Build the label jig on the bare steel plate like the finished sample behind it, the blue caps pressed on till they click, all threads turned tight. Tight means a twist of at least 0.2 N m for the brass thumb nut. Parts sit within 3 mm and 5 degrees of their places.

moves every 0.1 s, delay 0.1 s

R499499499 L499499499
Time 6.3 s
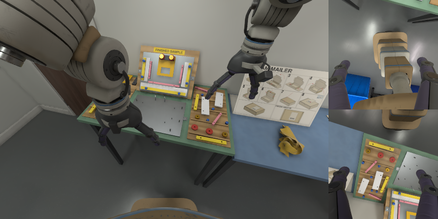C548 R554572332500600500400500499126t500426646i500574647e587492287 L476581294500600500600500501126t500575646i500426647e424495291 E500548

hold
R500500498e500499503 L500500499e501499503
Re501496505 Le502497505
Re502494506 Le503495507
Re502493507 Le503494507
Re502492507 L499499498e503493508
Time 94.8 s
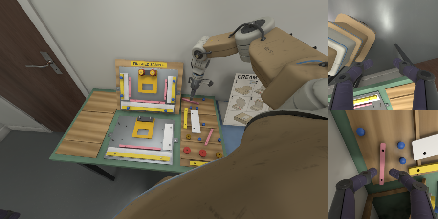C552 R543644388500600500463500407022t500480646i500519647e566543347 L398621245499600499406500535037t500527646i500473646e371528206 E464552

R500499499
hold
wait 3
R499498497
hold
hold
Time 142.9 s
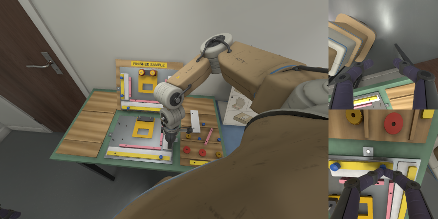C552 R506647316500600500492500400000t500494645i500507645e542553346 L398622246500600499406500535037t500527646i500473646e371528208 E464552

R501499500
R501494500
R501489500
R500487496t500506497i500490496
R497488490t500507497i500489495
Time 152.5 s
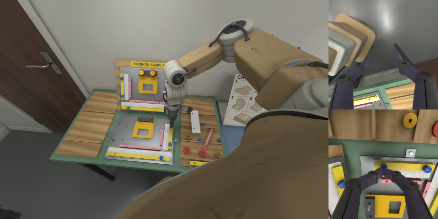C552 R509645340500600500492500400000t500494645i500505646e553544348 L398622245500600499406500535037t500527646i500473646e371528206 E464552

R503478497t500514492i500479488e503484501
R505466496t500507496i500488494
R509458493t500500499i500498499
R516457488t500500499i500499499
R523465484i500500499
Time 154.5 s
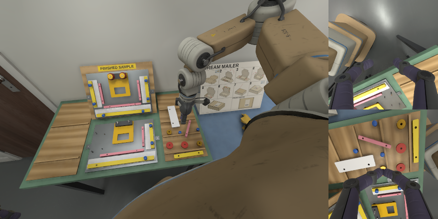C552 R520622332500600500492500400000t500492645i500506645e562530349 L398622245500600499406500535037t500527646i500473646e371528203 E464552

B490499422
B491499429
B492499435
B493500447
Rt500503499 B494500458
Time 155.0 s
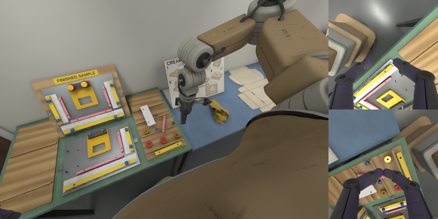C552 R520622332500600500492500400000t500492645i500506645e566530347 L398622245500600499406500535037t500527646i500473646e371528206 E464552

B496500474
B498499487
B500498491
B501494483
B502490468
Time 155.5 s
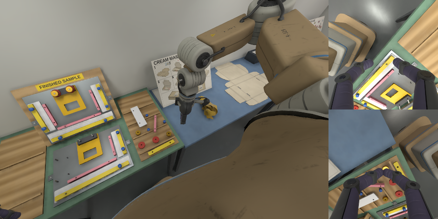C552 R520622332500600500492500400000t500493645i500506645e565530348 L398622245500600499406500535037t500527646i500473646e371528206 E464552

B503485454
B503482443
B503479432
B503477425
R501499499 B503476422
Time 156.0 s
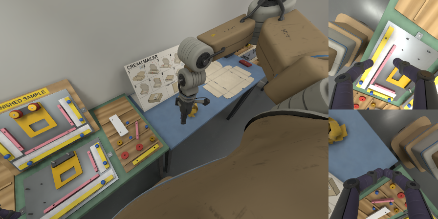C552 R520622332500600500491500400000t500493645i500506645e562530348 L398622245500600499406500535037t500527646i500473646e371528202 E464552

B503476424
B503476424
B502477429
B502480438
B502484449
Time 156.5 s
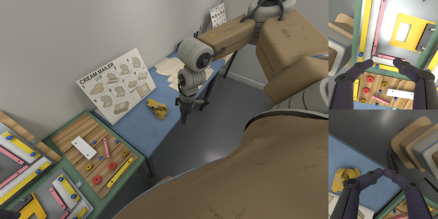C552 R520623332500600500492500400000t500493645i500506645e562530347 L398622245500600499406500535037t500527646i500473646e371528202 E464552

B502489462
B501492475
hold
hold
hold
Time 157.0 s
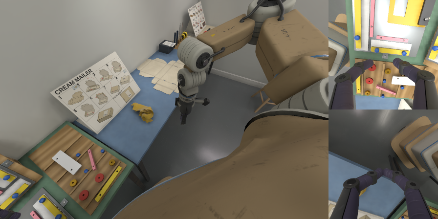C552 R520623332500600500492500400000t500493645i500506645e565530347 L398622245499600499406500535037t500527646i500473646e371528206 E464552

hold
hold
hold
E507500
E524500
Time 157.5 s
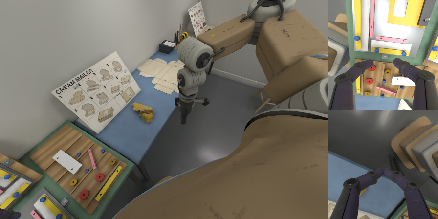C552 R520622332500600500491500400000t500493645i500506645e566530347 L398622245500600499406500535037t500527646i500473646e371528207 E464552

E551500
E582500
E611500
E636500
E656500
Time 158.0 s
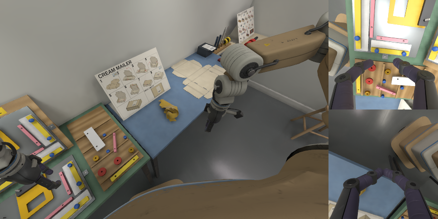C552 R559622315500600500452500413000t500493645i500506645e607530310 L412622285499600500429500570037t500527646i500473646e372528261 E488552

E669500
E673500
E670500
E661500
E642500
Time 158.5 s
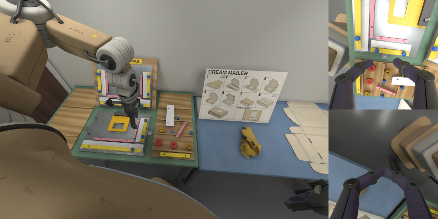C552 R601622239500600500402500482000t500493645i500506645e627530199 L484622334499600500509500600037t500527646i500473646e440528350 E539552

E619500
E589500
E557500
hold
Rt500502499
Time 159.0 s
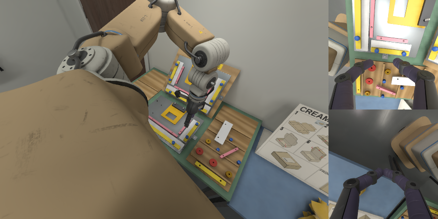C552 R593622195500600500404500526000t500493645i500506645e600530147 L530622331499600501551500586037t500527646i500473646e497528364 E565552

hold
hold
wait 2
L505501500500497500500t500503500i500497500
L512504500500493500500t500510500i500490500
L522508499500487500500
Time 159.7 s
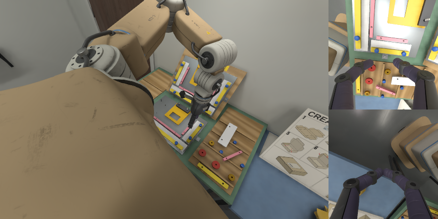C552 R592622192500600500404500529000t500493645i500506645e598530145 L533622330499600500552500585038t500528646i500473646e501529364 E566552

L529510500500481500500
L536513500500474499500
L539514500500468499500
L538514500500465499500
L538513500501464499500
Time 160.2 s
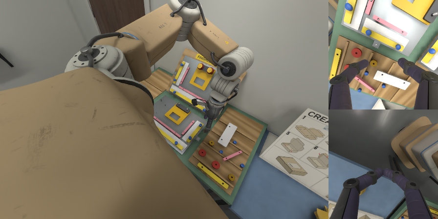C552 R592622192500600500404500529000t500493645i500506645e598530145 L549629330499600500517500599056t500537646i500464646e512533358 E566552

L537513500501464499500
L537514500500463499500
L538514500500464499500
L538515501501466499500
L535516500501471499500
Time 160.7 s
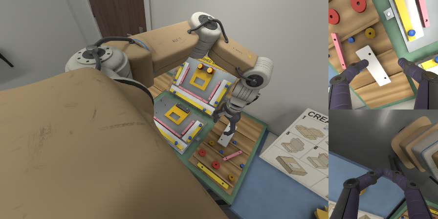C552 R592622192500600500404500529000t500493645i500506645e597530145 L571637331499600499448500585056t500537646i500464646e528544344 E566552

L530517500501476498500
L522515500501484498500
L513512501501490499500
L506506501
L501501501500499499500
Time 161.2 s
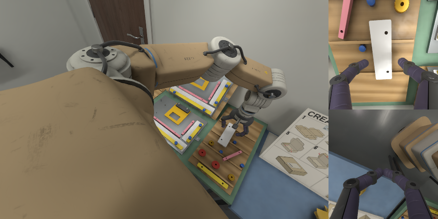C552 R592623192500600500404500529000t500493645i500506645e597530145 L583645331499600500424499565056t500537646i500464646e535551332 E566552

hold
hold
L497504500
L496509500
L496513501
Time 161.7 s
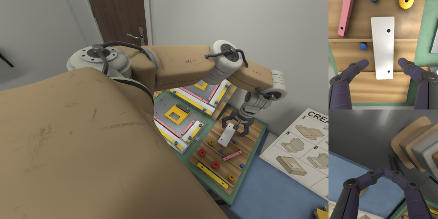C552 R592623192500600500404500529000t500493645i500506645e597530145 L584646331500600500423500564056t500537646i500464646e535552331 E566552

L497512501
L498510500
L498509499
L498505500
hold
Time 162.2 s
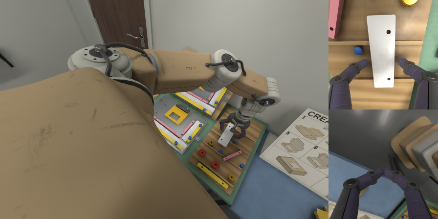C552 R592623192500600500404500529000t500493645i500506645e597530145 L584653331500600500423500564056t500537646i500464646e536556327 E566552

L497499500
hold
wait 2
L496498499
hold
hold
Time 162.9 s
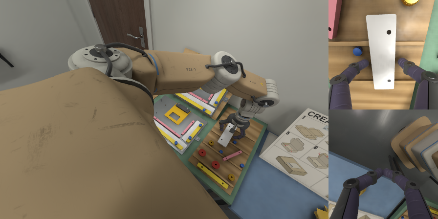C552 R592623192500600500404500529000t500493645i500506645e597530145 L584653331500600500423500564056t500537646i500464646e536557327 E566552

hold
Lt500495500i500505500
L497498499
Lt500495500
Ri500496499 Lt500495500i500505500
Lt500495500i500505500
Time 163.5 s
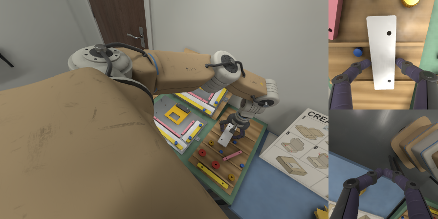C552 R592623192500600500404500529000t500493645i500506645e597530145 L584653331500600500423500564046t500531646i500469646e536557328 E566552

Lt500495500
L497499500t500499500i500501500
Ri500497499 Lt500496499i500506499
Lt500493498i500512497
L497497500t500491497i500514496
L497490500i500513497
L495482500t500491498i500514497
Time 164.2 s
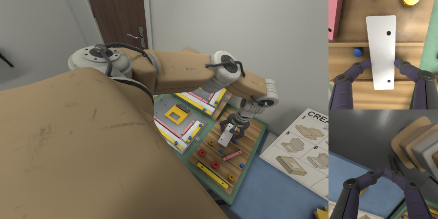C552 R592623192500600500404500529000t500492645i500506646e597530145 L583653331500600500423500564040t500528646i500471646e536557328 E566552

L487475501e492479524
L476472503
L458479505500501500500
L442490507
L434497508
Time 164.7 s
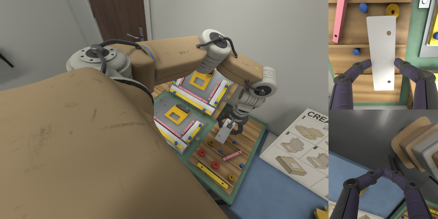C552 R592623192500600500404500529000t500492645i500506646e597531145 L571643332501600501424500565040t500528646i500472646e523548349 E566552

L433499508
L433499509
L433499510e451497528
L434500514499501501500e448495524
L437499519
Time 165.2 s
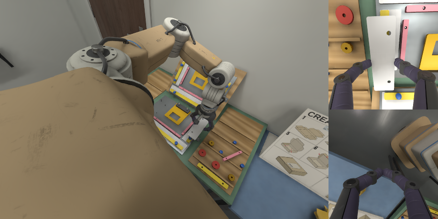C552 R592623192500600500404500529000t500492645i500506646e598530145 L538642337501600501424500565040t500528646i500472646e497546366 E566552

L441499527
L443499534
L449500540500501501500
L454499545
L456499549
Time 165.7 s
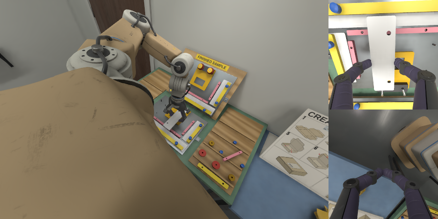C552 R593623192500600500404500529000t500492645i500506646e598531144 L510643354500600500425501566040t500528646i500472646e464544370 E566552

L458499551
L464502546
L469505541
L477508529
L486509517
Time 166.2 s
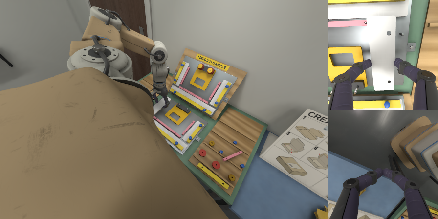C552 R593623192500600500404500529000t500492645i500506646e598531145 L491645377500600499425501566040t500528646i500472646e449542366 E566552

L493506507
hold
hold
hold
hold
hold
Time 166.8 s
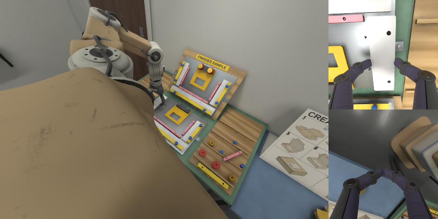C552 R593623192500600500404500529000t500492645i500506646e598531145 L489647381500600500425500566040t500528646i500472646e449542366 E566552

L502498498
L503498497
hold
hold
hold
L499500498499500501500
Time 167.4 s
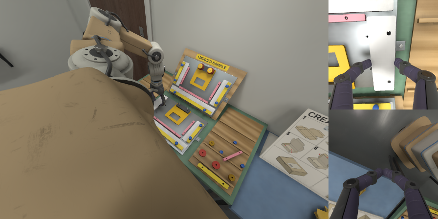C552 R593623192500600500404500529000t500492645i500506646e598531145 L489647380500600500425500566040t500528646i500472646e450542366 E566552

L498502498499500502500
L498503498499500502500
L499503499
L500503499
L500504499
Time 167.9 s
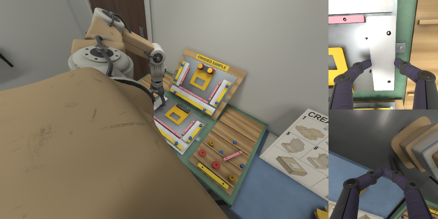C552 R593623192500600500404500529000t500492645i500506646e598531144 L489649380498600498425499566040t500528646i500472646e452543367 E566552

L500505499
L499506499
L499506499
L500506499
hold
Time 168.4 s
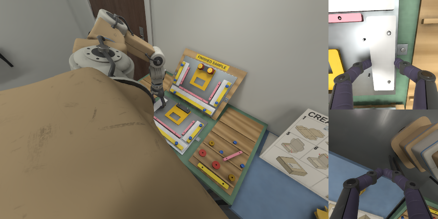C552 R593623192500600500404500529000t500492645i500506646e598531144 L489653380498600498425499566040t500528646i500472646e454544367 E566552

hold
hold
Lt500493498i500510498
Lt500498499i500503499
L499498498t500501500i500499500
L499497498t500503500i500497500
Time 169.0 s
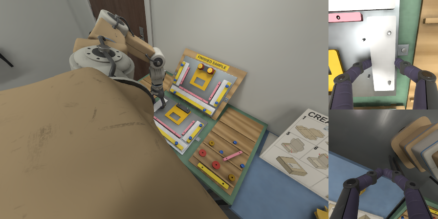C552 R593623192500600500404500529000t500492645i500506646e598531145 L489654380498600498425500566041t500529646i500471646e454545368 E566552

L500493499t500505500i500495500
L500488499t500506500i500494500
L500485499t500504500i500496500
L499485499
L499490499
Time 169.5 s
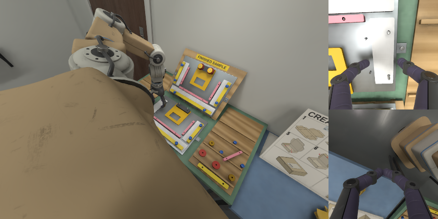C552 R593623192500600500404500529000t500492645i500506646e598531145 L489649380498600499425499566054t500536646i500465646e451543367 E566552

hold
hold
hold
L500490499t500488500i500511500
L502481497
L512478487500501500500t500488500i500511501
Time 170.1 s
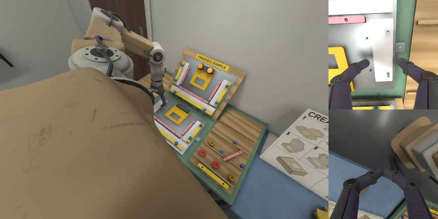C552 R593623192500600500404500529000t500492645i500506646e598531144 L489647380498600498425499566050t500534646i500467646e451543367 E566552

L525482475499503500500t500497499i500504499
L539488465499505500500t500489496i500516495
L547494459499506500500t500497499i500504499e544503510
L552498455499507500500t500489497i500516495e555503508
L551498456499507500500t500503502i500496503e560503504
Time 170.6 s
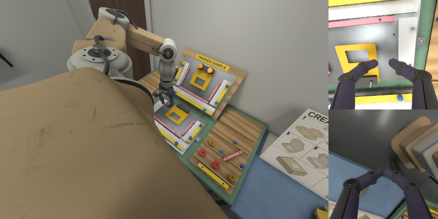C552 R593623192500600500404500529000t500492645i500506646e598531145 L504640367498600498429500570017t500517644i500484644e460543369 E566552

L549499455498508500500t500496500i500507499e561505499
L550498455498509500500t500505502i500493503e562505494
L550498454498509500500i500495502e564504488
L550498455498509500500
L551498454498509500500t500502501
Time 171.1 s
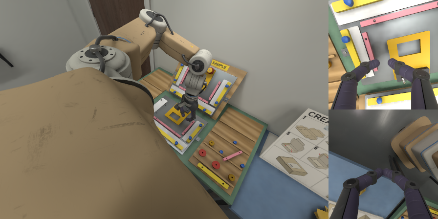C552 R592622192500600500404500529000t500492645i500506646e598530145 L530639345497600496440501580018t500518645i500484646e490544368 E566552

L551498455498509500500
L550499455498509500500
L550499455498508500500
L550499456499508500500
L550498456499507500500e547499447
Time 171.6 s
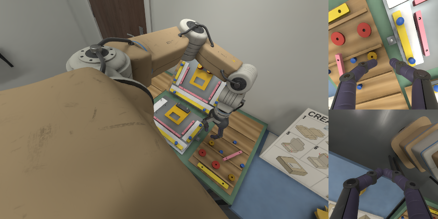C552 R592622192500600500404500529000t500492645i500506646e597530145 L559639320494600493454503589023t500520646i500481647e525547347 E566552

L546501459499506500500
L540504465499505499500
L528509475
L516509486500502499500
L506506495
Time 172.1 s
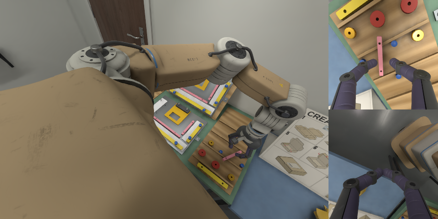C552 R592623192500600500404500529000t500492645i500506646e597531145 L579643303493599492462504592023t500520646i500481647e539549324 E566552

L501502499
hold
hold
hold
hold
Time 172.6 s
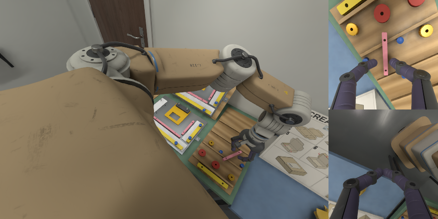C552 R592623192500600500404500529000t500492645i500506646e597531145 L580644301493599492463505593023t500520646i500481647e539550322 E566552

L497499501
L496499502
L496499502
hold
hold
hold
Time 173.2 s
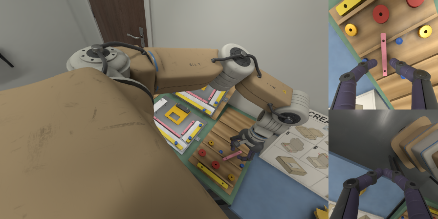C552 R592623192500600500404500529000t500492645i500506646e597531145 L580644302493599492463505593023t500520646i500481647e539550323 E566552

L498504501
L498510502500499500500
L498514502
L499514501
L498513500
L498510500
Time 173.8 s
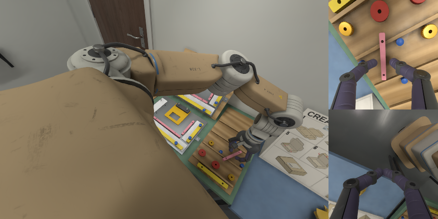C552 R592623192500600500404500529000t500492645i500506646e597531145 L580649302493599492462504592023t500520646i500481647e539554321 E566552

L498505500
hold
hold
Lt500495500i500505500
L497498500
Lt500495500i500505500
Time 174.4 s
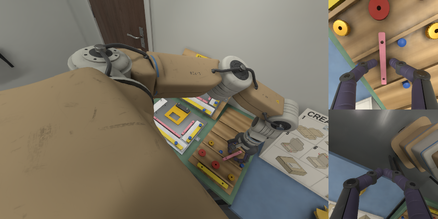C552 R592623192500600500404500529000t500492645i500506646e597531145 L580653302493599492462504592021t500519646i500481647e539556320 E566552

Lt500495500i500506500
Lt500495500i500505500
Lt500495500i500506500
Lt500498499i500503499
Lt500495497i500508496
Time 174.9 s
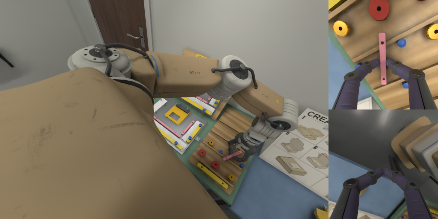C552 R592623192500600500404500529000t500492645i500506646e597531145 L580652302493599492462504592008t500512647i500488648e539556320 E566552

Lt500492496i500513494
L498498500t500491496i500513494
L498491500i500513494
L496482501
L490475507500499500500
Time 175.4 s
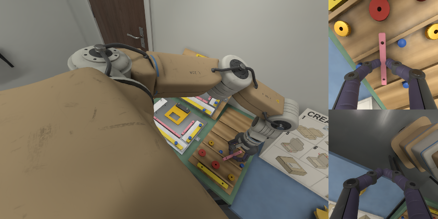C552 R592623192500600500404500529000t500492645i500506646e597531145 L580651302493599492462504592006t500512646i500489646e539555321 E566552

L481472515500498500500
L467479527501496500500
L455490537501495499500e467492555
L448497541501494499500e461495553
L446498542500493500500
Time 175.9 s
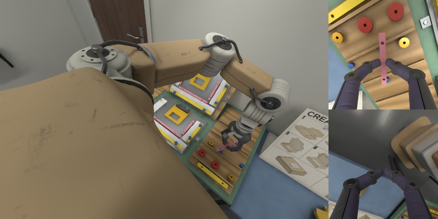C552 R592623192500600500404500529000t500492645i500506646e597530145 L566641314495600494457504590006t500512646i500489646e525548346 E566552

L448499541501492500500
L449500541501491500500
L448499542502491500500
L448499542502491499500
L448499542502491499500
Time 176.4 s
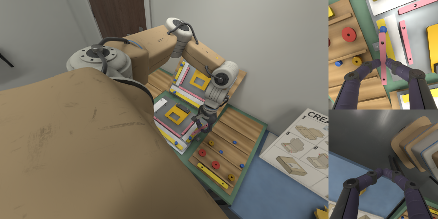C552 R592623192500600500404500529000t500492645i500506646e597531145 L540641336498600496444502583006t500512646i500489646e498547365 E566552

L448499541502491500500
L448499542502491500500
L448499542502491500500
L449499541502492499500
L450501539502493500500
